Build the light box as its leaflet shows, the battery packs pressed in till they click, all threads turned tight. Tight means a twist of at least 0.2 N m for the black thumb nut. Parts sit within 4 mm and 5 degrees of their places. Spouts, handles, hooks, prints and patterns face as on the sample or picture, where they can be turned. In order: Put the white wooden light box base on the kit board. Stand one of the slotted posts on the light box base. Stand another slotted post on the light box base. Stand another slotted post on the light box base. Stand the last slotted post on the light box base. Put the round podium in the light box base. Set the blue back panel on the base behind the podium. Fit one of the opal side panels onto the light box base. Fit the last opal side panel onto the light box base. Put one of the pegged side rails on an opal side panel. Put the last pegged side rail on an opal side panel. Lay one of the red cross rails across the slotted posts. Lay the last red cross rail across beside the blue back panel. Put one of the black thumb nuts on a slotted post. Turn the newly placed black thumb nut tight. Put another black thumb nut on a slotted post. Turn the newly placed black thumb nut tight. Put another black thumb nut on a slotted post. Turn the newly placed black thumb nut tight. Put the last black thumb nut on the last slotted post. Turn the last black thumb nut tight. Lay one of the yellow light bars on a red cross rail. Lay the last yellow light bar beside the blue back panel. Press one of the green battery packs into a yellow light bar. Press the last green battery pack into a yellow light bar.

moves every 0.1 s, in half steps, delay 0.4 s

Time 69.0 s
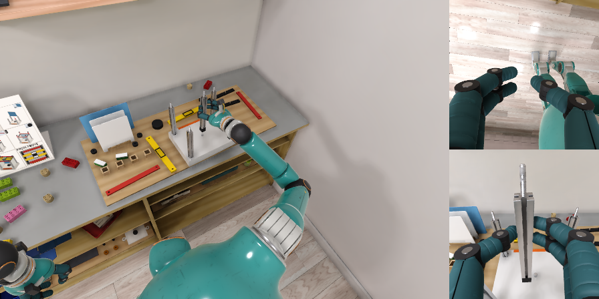C553 R500678435445524580583499556013t500486644i512516646m488516645e584702355 L406689276500600500581499558016t500517645i512484647m488483646e377625207

R563558522
R538554514
R519544507
R506528501e504502493
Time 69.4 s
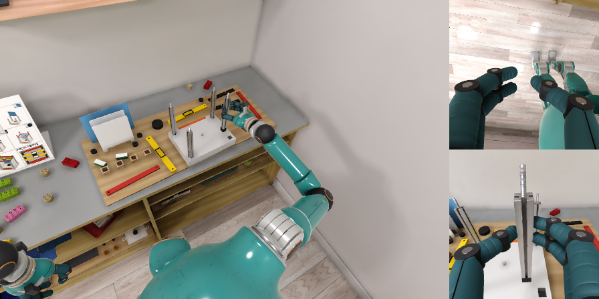C553 R523687443446524581583500556013t500486644i512516646m488516645e599698344 L406689276500600500581500558016t500517645i512484647m488483646e377625207

hold
hold
hold
hold
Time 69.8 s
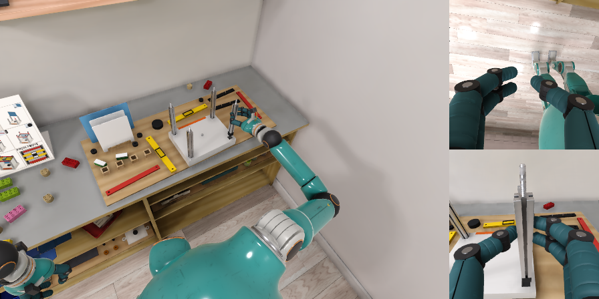C553 R530697446446524581583500556013t500486644i512516646m488516645e603697338 L406689276500600500581500558016t500517645i512484647m488483646e377625207

hold
R498498500
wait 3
R500502500t500530483i500473487m500474488
R497504497502502500500
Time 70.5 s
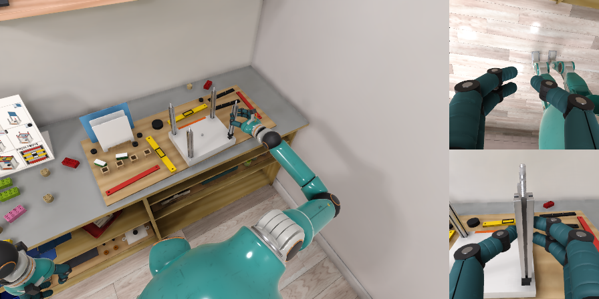C553 R530698446446524581583499556013t500486644i512516646m488516645e604697338 L406689276500600500581500558016t500517645i512484647m488483646e377625207

R496508493502504499500
R496508491503506497500
R497508495
R499508498
R500510500
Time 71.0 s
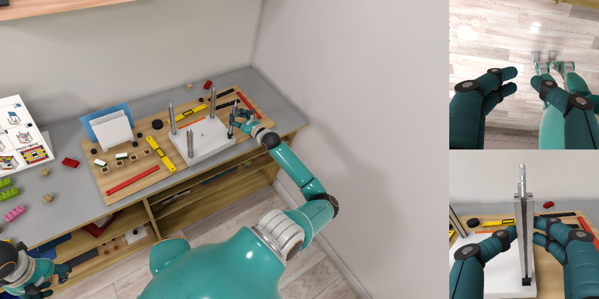C553 R530698445447524581584499555013t500485644i512516646m488516645e603698338 L406689276500600500581500558016t500517645i512484647m488483646e377625207

R500512500
R500512500
R500512500
R500510500
